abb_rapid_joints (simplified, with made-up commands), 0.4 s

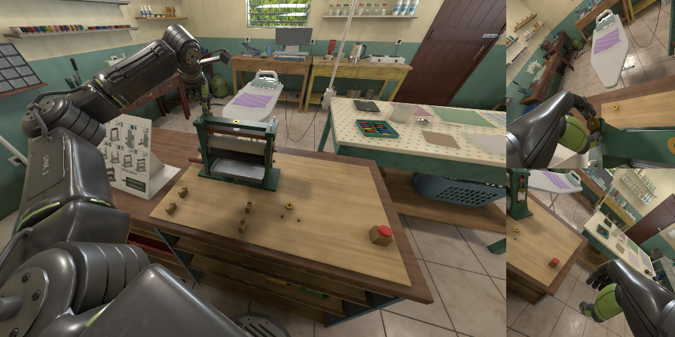R joints 138 81 -91 118 104 -93 26, 351 -328 343, 0 0 -100, 97 26 0, 34, tips 15 22 125, 21 72 125, 4 71 125, -12 72 121, -27 74 109. L joints 115 67 -92 85 67 -90 54, 523 490 279, 0 -1 -100, -76 -65 0, 31, tips 15 -24 124, 24 -70 125, 6 -70 125, -10 -40 66, -22 -39 59. Torso joints 431. Base. Head 30 42. Camera 94 43 527, 64 37 -67, 50 -86 0
T_ROB_R: MoveAbsJ [138.4,81.4,-91.5,118.3,103.9,-93.2,26.0], v10, fine, tool0;
T_ROB_R: g_MoveTo 34.1;
T_ROB_R: Set_thumb [15.0,22.2,124.6];
T_ROB_R: Set_index [21.3,71.6,125.3];
T_ROB_R: Set_middle [4.0,71.1,124.9];
T_ROB_R: Set_ring [-12.2,72.0,121.4];
T_ROB_R: Set_little [-27.4,74.2,108.7];
T_ROB_L: MoveAbsJ [114.7,67.4,-92.5,85.1,67.1,-89.9,53.8], v10, fine, tool0;
T_ROB_L: g_MoveTo 30.8;
T_ROB_L: Set_thumb [15.2,-24.0,123.9];
T_ROB_L: Set_index [24.1,-69.5,124.8];
T_ROB_L: Set_middle [6.5,-70.1,125.1];
T_ROB_L: Set_ring [-9.8,-40.3,65.8];
T_ROB_L: Set_little [-21.6,-39.0,59.2];
Set_torso [431.3];
Set_base [0.0,0.0,0.0];
Set_head [30.3,42.0];

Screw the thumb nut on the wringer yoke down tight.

T_ROB_R: MoveAbsJ [138.5,81.4,-91.4,118.4,104.0,-93.3,26.1], v10, fine, tool0;
T_ROB_R: g_MoveTo 33.8;
T_ROB_R: Set_thumb [15.1,22.2,124.6];
T_ROB_R: Set_middle [4.1,71.2,124.9];
T_ROB_R: Set_little [-27.5,74.3,108.7];
T_ROB_L: MoveAbsJ [114.4,53.4,-97.5,72.5,61.7,-111.5,91.8], v150, fine, tool0;
T_ROB_L: g_MoveTo 22.0;
T_ROB_L: Set_thumb [15.2,-28.0,123.9];
T_ROB_L: Set_index [24.1,-65.2,125.3];
T_ROB_L: Set_middle [6.5,-66.1,125.2];
T_ROB_L: Set_ring [-9.8,-40.3,65.9];
T_ROB_L: Set_little [-21.1,-39.0,58.8];
Set_base [0.0,0.2,0.0];
Set_head [30.4,42.0];
